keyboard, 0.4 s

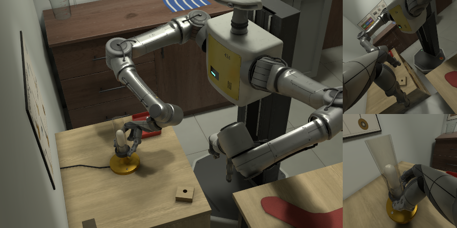R -239 1146 1165, -51 71 -49, -69 1 73, 53, tips 13 15 134, 26 83 136, 6 84 135, -11 47 60. L 116 965 903, 0 100 0, 24 0 -97, 104, tips 9 10 133, 25 -108 136, 7 -112 135, -11 -44 71. Base. Camera 1228, -3 64 76, 100 5 0

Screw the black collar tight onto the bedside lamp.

R> d1 s2 e35 x15 thumb 0 -8 1 middle -1 2 1
